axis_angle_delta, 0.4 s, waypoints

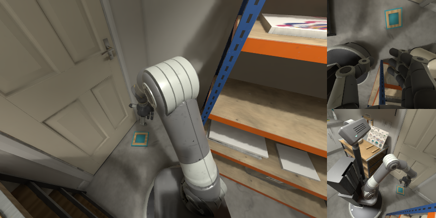R 513 231 666, 0 0 -100, 95 -32 0, 38, tips 0 -31 176, 30 29 178, 0 29 178, -30 29 178. Base. Camera 19 150 1324, 67 -6 -74, -9 -100 0

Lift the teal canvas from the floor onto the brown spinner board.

position: 0.0 0.0 -10.7; gripper: 3.8; thumb: 0.0 0.0 0.0; index: 0.0 0.0 0.0; middle: 0.0 0.1 0.0; ring: 0.0 0.0 0.0
base: 0.0 0.0 0.0
